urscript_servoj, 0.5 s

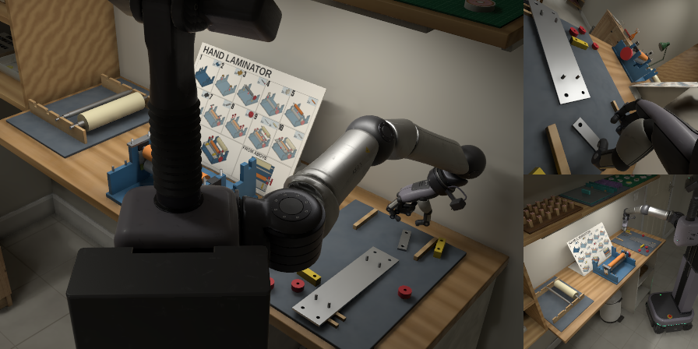R joints 100 31 -49 51 -105 91 38, 444 -471 915, 0 0 -100, 39 92 0, 18, tips 14 18 91, 14 61 92, 5 36 62, -8 34 55. Torso joints 816. Base. Camera -698 -66 1779, 84 -6 -54, -5 -100 2
servoj([1.7474, 0.5393, -0.8590, 0.8889, -1.8261, 1.5850, 0.6682])
rq_move(197)
set_thumb([0.014, 0.018, 0.091])
set_index([0.014, 0.061, 0.092])
set_middle([0.005, 0.036, 0.062])
set_ring([-0.008, 0.034, 0.055])
set_torso([0.816])
set_base([0.000, 0.000, 0.0000])

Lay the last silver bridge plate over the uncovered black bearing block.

servoj([1.5988, 0.5787, -0.7777, 0.7841, -1.7790, 1.5379, 0.6692])
rq_move(196)
set_index([0.014, 0.062, 0.092])
